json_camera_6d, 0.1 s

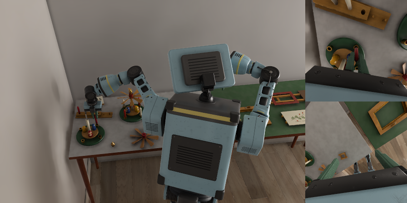R 380 -95 1852, 3 76 65, 95 18 -25, 110. L -384 104 1979, 3 76 65, 100 -5 1, 12. Base. Camera 1462, -3 -76 -65
{"right": {"position": [0.380, -0.095, 1.852], "rotation": [0.306, -0.628, 0.715, 0.951, 0.180, -0.250], "gripper": 0.110}, "left": {"position": [-0.384, 0.104, 1.979], "rotation": [-0.041, -0.648, 0.760, 0.999, -0.047, 0.014], "gripper": 0.012}, "base": [0.000, 0.000, 0.000]}

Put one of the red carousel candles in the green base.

{"right": {"position": [0.380, -0.095, 1.852], "rotation": [0.306, -0.628, 0.715, 0.951, 0.180, -0.250], "gripper": 0.110}, "left": {"position": [-0.384, 0.106, 1.980], "rotation": [-0.041, -0.655, 0.755, 0.999, -0.046, 0.015], "gripper": 0.009}, "base": [0.000, 0.000, 0.000]}
